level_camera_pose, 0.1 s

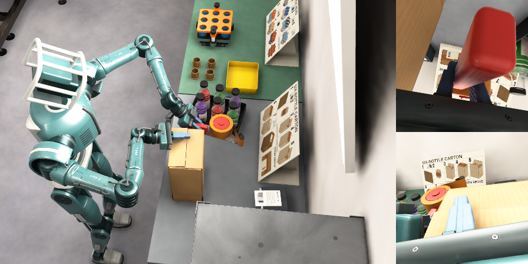R -75 1542 1098, 97 19 13, 14 -1 -99, 0. L -15 1647 1214, 67 72 -19, 23 5 97, 22. Base. Camera 2703, -2 81 59, 100 2 0
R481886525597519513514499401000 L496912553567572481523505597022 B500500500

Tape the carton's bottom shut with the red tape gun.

R481886525597520513514499401000 L495898552568571480521507598000
